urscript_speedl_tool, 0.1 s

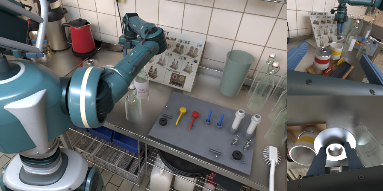R -77 632 964, -9 98 -15, 95 3 -31, 37. L -499 546 938, 98 10 16, 16 1 -99, 110. Base. Camera 819, 0 68 73, 100 0 0

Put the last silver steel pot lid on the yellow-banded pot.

speedl(in_tool([-0.034, -0.139, 0.018, -0.11, 0.01, -0.45]), a=5) # right
rq_move(254) # right
speedl(in_tool([0.000, 0.000, 0.000, 0.00, 0.00, 0.00]), a=5) # left
rq_move(0) # left
set_base([0.000, 0.000, 0.00])
